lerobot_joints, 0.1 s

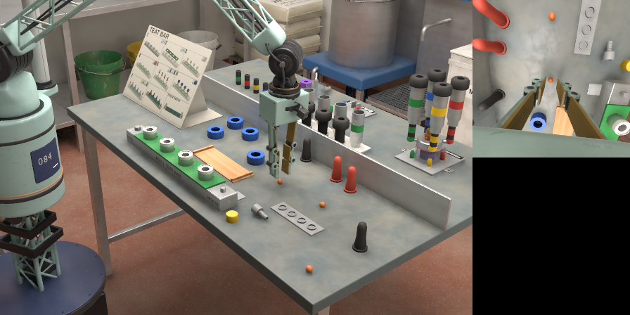R joints -9 51 85 0 45 41, 909 134 60, -2 0 -100, -53 -85 1, 32. Torso joints 123. Base. Camera 1433 -1360 939, -36 80 -47, 91 41 0
{"j1.pos": -8.7, "j2.pos": 51.2, "j3.pos": 84.7, "j4.pos": 0.0, "j5.pos": 45.1, "j6.pos": 40.7, "grip.pos": 18, "t1.pos": 123.4, "forward.pos": 0.0, "left.pos": 0.0, "turn_left.pos": 0.0}

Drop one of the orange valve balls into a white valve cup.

{"j1.pos": -8.7, "j2.pos": 51.1, "j3.pos": 85.9, "j4.pos": 0.0, "j5.pos": 42.8, "j6.pos": 40.7, "grip.pos": 18, "t1.pos": 123.5, "forward.pos": 0.1, "left.pos": 0.1, "turn_left.pos": 0.0}
